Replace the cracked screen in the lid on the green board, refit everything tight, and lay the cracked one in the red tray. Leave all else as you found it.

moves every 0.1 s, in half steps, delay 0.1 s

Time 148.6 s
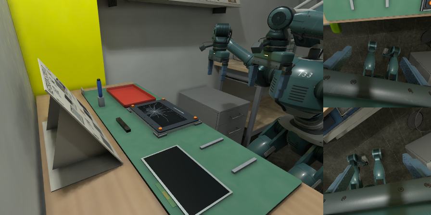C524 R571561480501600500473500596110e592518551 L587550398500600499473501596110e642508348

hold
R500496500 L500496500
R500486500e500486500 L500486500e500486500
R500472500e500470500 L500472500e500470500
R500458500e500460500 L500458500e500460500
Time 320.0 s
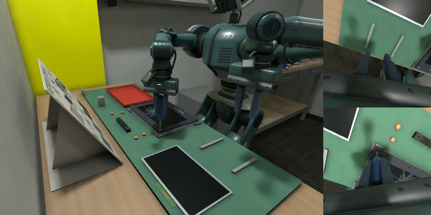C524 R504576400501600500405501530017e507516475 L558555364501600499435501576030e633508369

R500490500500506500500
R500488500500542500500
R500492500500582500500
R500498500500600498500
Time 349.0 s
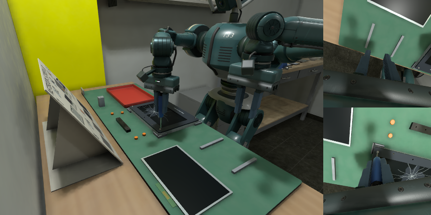C524 R504573400502600500419501558017e507515475 L558556364501600499435501576030e634507369

R500500500500604500500
R500500500500604500500
R500500500500604500500
R500500500500604500500
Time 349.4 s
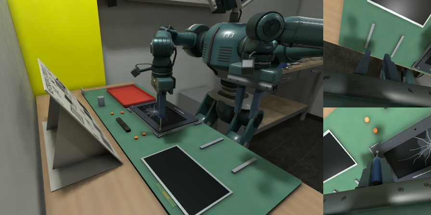C524 R504573400502600500484500599017e508514475 L558556364501600499435501576030e634507369

R500500500500606500500
R500500500500604500500
R500500500500604500500
R500500500500604500500
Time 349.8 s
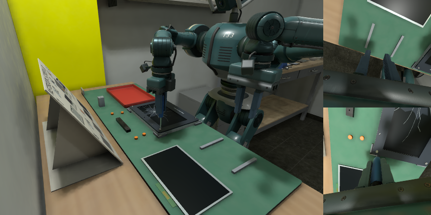C524 R504573400502600500558499581017e508514475 L558556364501600499435501576030e634507369

R500500500500604500500
R500500500500604500500
R500500500500606500500
R500500500500606500500
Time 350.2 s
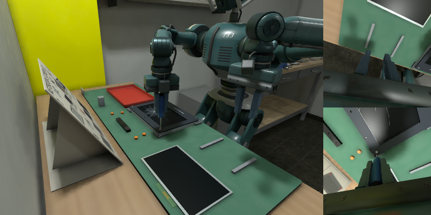C524 R504573400502600500600498506017e508513475 L558556364501600499435501576030e634507369

R500500500500604500500
R500500500500604500500
R500500502500604500500
R500500502500604500500
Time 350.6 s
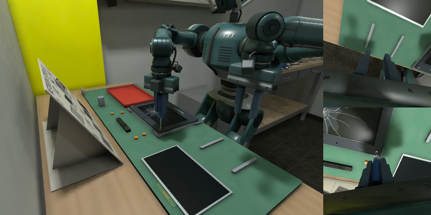C524 R504573400502600500581498441017e508512475 L558556364501600499435501576030e634507369

R500500500500606500500
R500500500500606500500e506488498
R500500500500604500500
R500500500500598500500
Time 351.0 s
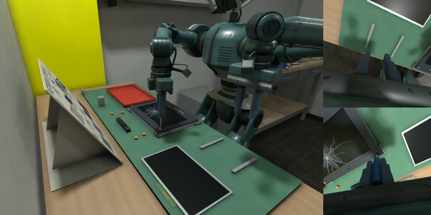C524 R504573400501600500506500400017e509510475 L558556364501600499435501576030e634507369

R500510500502560500500
R500518500500514500500
R500516500500460500500
R500512500500418500500
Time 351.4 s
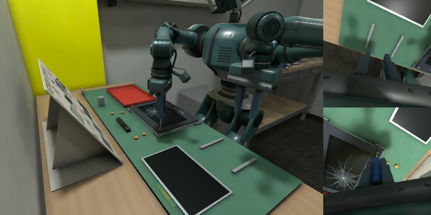C524 R504575400501600500471500404017e509510475 L558556364501600499435501576030e634507369

R500512500500398500500
R500512498500394500500
R500512498500394500500
R500512498500394500500
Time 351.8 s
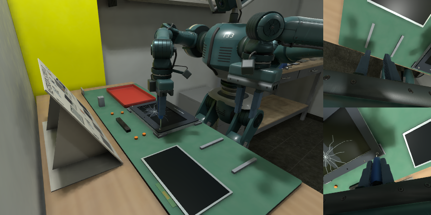C524 R504575400501600500537500407017e509512475 L558555364501600499435501576030e634507369

R500512498500394498500
R500512498500394498500
R500512498498394500500
R502512496498392500500
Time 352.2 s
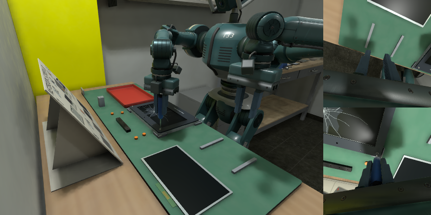C524 R504575400501600501592499460017e509513475 L558555364501600499435501576030e634507369

R502512496500392498500
R502512496500394498500
R502512496498394498500
R502512498498394498500
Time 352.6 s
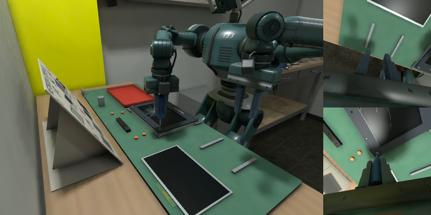C524 R504575400501600501589499545017e508514475 L558555364501600499435501576030e634507369

R504512496500392498500
R504512496500392498500
R504512498500394498500
R504512498500394496500
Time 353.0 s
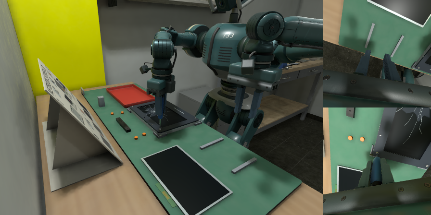C524 R503575400500600501532499595017e508515475 L558555364501600499435501576030e634507369

R504512498500392496500
R504512498500392498500
R504512500500394498500
R504512500502394498500
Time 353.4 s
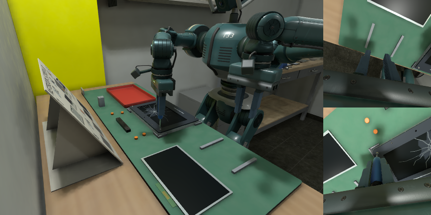C524 R504575400500600500455500589017e507516475 L558555364501600499435501576030e634507369

R502512500502392498500
R502512500502400498500
R502512500500438498500
R502512500500476498500
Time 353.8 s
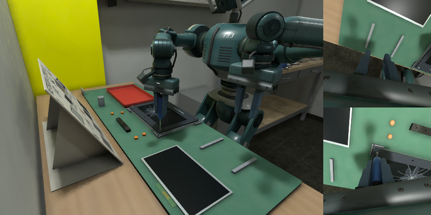C524 R504575400501600500410501543017e507516475 L558555364501600499435501576030e634507369

hold
hold
R502496500
R500482502502500498500
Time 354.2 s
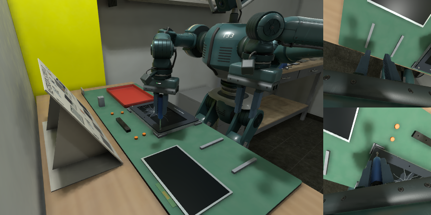C524 R504575400501600500406501534017e507516475 L558555364501600499435501576030e634507369

R483478517500508500500
R465484533500516500500e461476533
R444488548500526500500e448480548
R430488558500532500500e440488560
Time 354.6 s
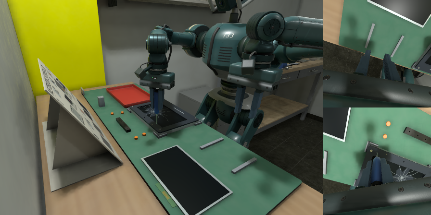C524 R498571404501600500409501541017e503513479 L558555364501600499435501576030e634507369

R424488567500534498500e440490564
R424486569500536500500e448486564
R424488569502536500500e458484561
R424488569502536500500e462490559
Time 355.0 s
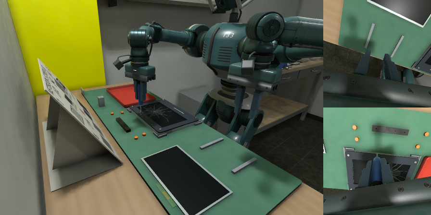C524 R482568418501600499423501564017e490510492 L558556364501600499435501576030e634507369

R422488567500536500500e466494559
R422488567500536500500e472494557
R422486569500536498500e476492553
R424486569500536500500
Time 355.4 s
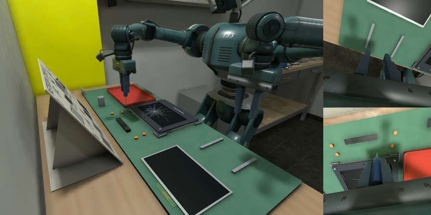C524 R462565435502600500446501584017e482508508 L558556364501600499435501576030e634507369

R424488569502536500500
R424490567502536500500
R422490567500536500500
R424494567500534500500
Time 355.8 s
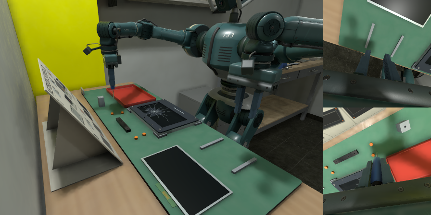C524 R448563448502600500468500595017e479507515 L558556364501600499435501576030e634507369

R430498562500532500500
R440502554500528502500
R453504542502522502500
R467504529502516500500
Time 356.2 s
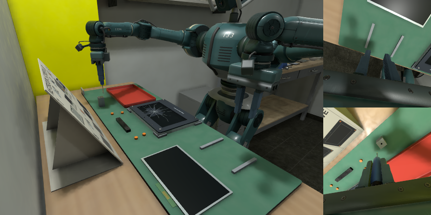C524 R433563460501600500490500600017e477508521 L558556364501600499435501576030e634507369

R484502513500508500500
hold
R500498500
hold
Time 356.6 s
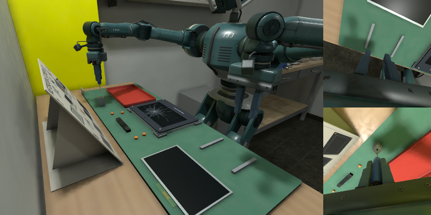C524 R430563463501600500496500600017e477509522 L558556364501600499435501576030e634507369

R500500500
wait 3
R498516502
R496532502
R496532502
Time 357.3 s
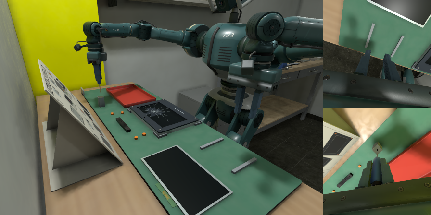C524 R430565463501600500495500600017e477510522 L558556364501600499435501576030e634507369

R498522500
R500512500
hold
hold
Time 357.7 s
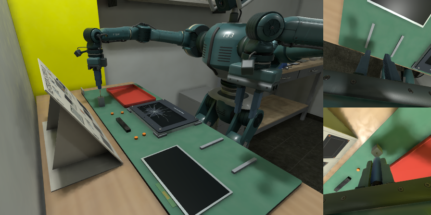C524 R429570463501600500495500600017e476512522 L558556364501600499435501576030e634507369

hold
R500514500
R500532500
R500540500
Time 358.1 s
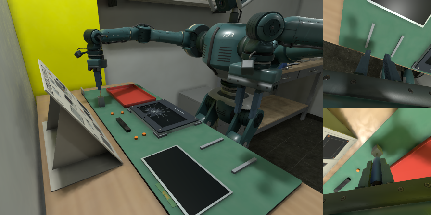C524 R429572463501600500495500600017e476513522 L558556364501600499435501576030e634507369

R500538500
R500528500
R502518500
hold
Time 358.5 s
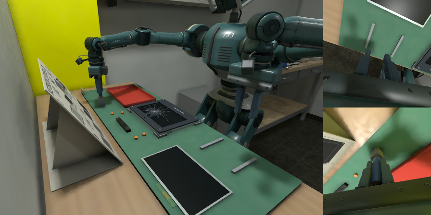C524 R430580463501600500496500600017e476517522 L558556364501600499435501576030e634507369

R500502500
hold
hold
R500500500500500500532
hold
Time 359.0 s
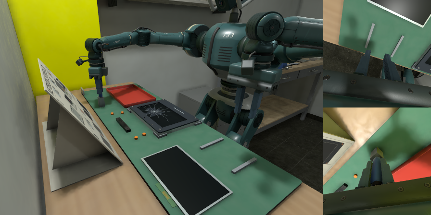C524 R430580463501600500496500600018e476517522 L558556364501600499435501576030e634507369

hold
hold
hold
hold
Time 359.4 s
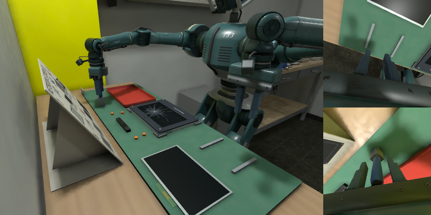C524 R430580463501600500496500600049e476517522 L558556364501600499435501576030e634507369

hold
hold
R500460498 L487506516502500502470
R500420498 L471514537506502504500
R500404500 L460520557508504506500
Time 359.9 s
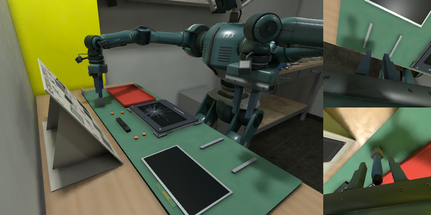C524 R429571463501600500495500600049e476513522 L555557367499600501436499577018e631506368

R504414500 L450524570508504508500
R522448495500494500500 L442526576510504508500
R546488488500486500473 L441528580512504508500e448482496
R569516482500478500500 L441528582512504510500e446484498
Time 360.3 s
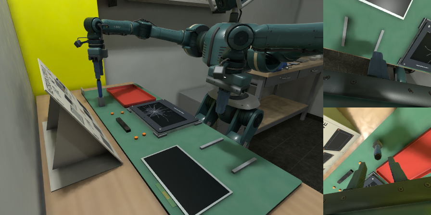C524 R433560462501600500492500600049e477508523 L545562381495600507438491578000e625505367

R583528477500474500500e497496528 L441528580510504510500e440488500
R587542475500472498500 L441528580512504508500e436494500
R585556475500470498500 L441528582512504508500e432496502
R577568475500470498500 L439528582510504510500e428500506
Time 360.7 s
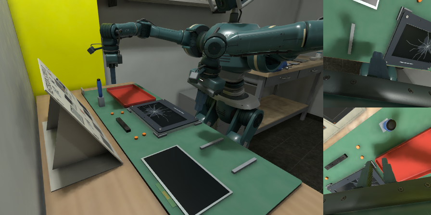C524 R450566457501600500473500596022e476507529 L532568399490598516441481579000e611502367

R569572476500472500500 L439528580510504510500e430504508
R561568478500474500500 L439528580512504510500e426508512
R553560480500476500500 L439528580512504510500e427510516
R540546485500482500500 L439528578510504510500e427514520
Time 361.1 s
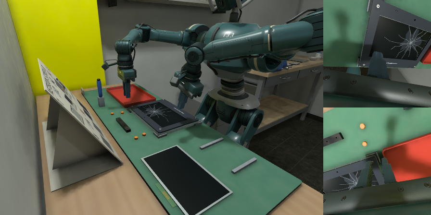C524 R467583452501600500451500587022e475514526 L518576420484595526446469579000e591503370

R528534489500488500500 L440530576510504510500e429520522
R514516496500494498500 L448532568510502508500e437522522
R504506498 L458534555508502508500
R500500500 L471532535506502508500
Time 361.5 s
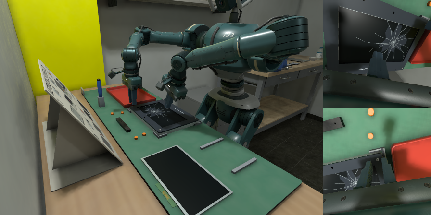C524 R470587451501600500446501584022e475516525 L507583435479592533450461577000e577507375

L485528519
L494524506502500502500
L498518502
L498512500
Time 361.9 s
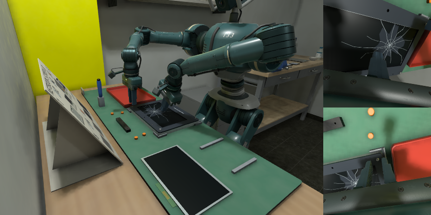C524 R471587451501600500446501584022e475516525 L505588437478591535451458577000e574510375

hold
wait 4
L502498500
hold
L500498500
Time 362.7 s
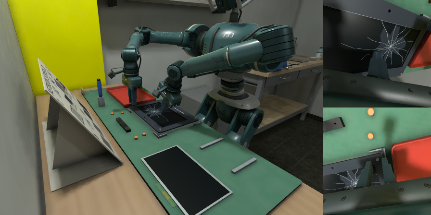C524 R470587451502600500447501585022e475516525 L505588437478591535451458577000e574511375

hold
hold
R498514500 L500510500
R498524500 L500520500
R498522500 L498522502
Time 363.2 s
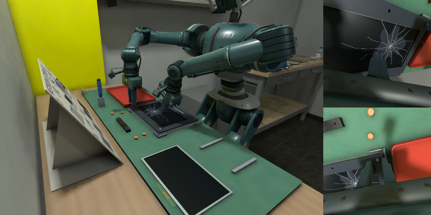C524 R470588451501600500447501585022e475516525 L505589437478591535451458577000e574511375

R498512500 L498518502
R500506500
L502510500
hold
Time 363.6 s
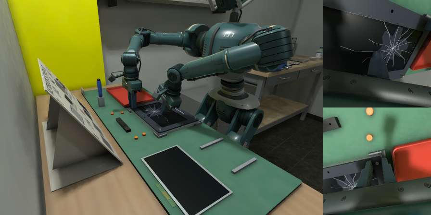C524 R470591451501600500447501585022e475518524 L504591438477591535452458577000e573513376

R500500500500500500478
hold
hold
hold
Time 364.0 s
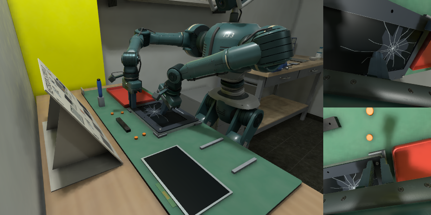C524 R470592451501600500447501584012e475518524 L504591438477591535452458577000e573513376

hold
hold
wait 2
R500496498
R500492498
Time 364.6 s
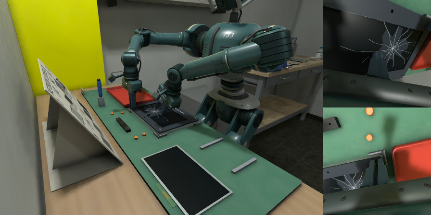C524 R470591451501600500447501585006e475518524 L504591438477591535452458577000e573513376

R500486498
R500484500
R498488500
hold
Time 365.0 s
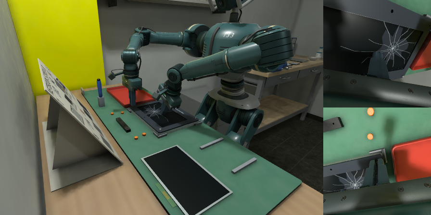C524 R470588451501600500447501584006e475517525 L504591438477591535452458577000e573513376

hold
hold
R491498478
R480494455
R472496433
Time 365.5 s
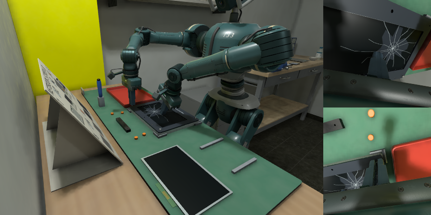C524 R469588448502600500446501584006e476517520 L504591438477591535452458577000e573513376

R465498419
R465502417
R469504425
R476506443
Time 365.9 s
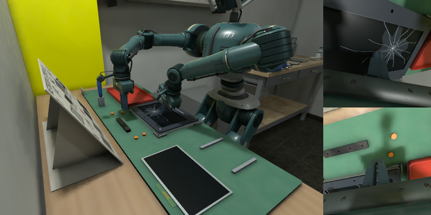C524 R463588433502600501447501585006e482520505 L504591438477591535452458577000e573513376

R483508461
R489506480
hold
hold
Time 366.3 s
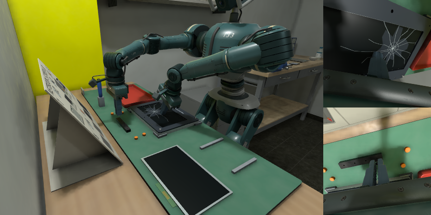C524 R460589424502600501447501585006e489523492 L504591438477591535452458577000e573513376

hold
R498512500
R498522502
R500522502
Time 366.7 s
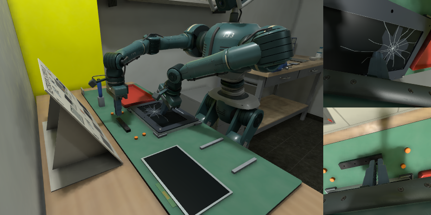C524 R460591424502600500447501585006e489524492 L504591438477591535452458577000e573513376

R500514500
hold
hold
hold
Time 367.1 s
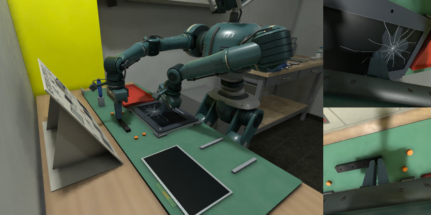C524 R460593425502600500447501585006e489525492 L504591438477591535452458577000e573513376

R498504500
R498506500500500500516
hold
hold
hold
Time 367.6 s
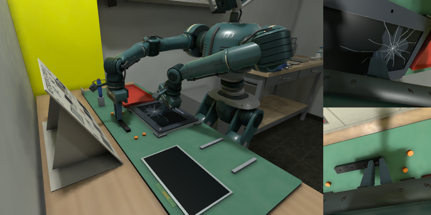C524 R460594425502600500447501585021e489526492 L504591438477591535452458577000e573513376

hold
hold
R500486500
R502472500
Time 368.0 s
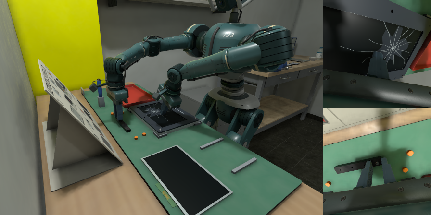C524 R460594425502600500447501585022e489526492 L504591438477591535452458577000e573513376

R508466510
R521470523
R539480543
R556490558
